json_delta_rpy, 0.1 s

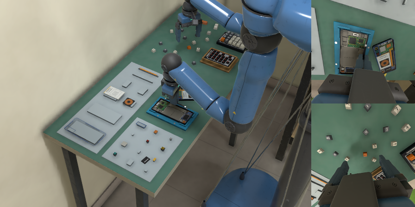R 589 -235 967, 0 0 -100, -50 -87 0, 94. L 409 136 940, 2 -15 -99, 10 -98 15, 5. Base. Camera -253 1144 2128, 42 -57 -71, -80 -60 0

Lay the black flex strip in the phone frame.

{"left": {"position": {"x": -3.9, "y": 0.9, "z": -2.8}, "grip": 0.08}}
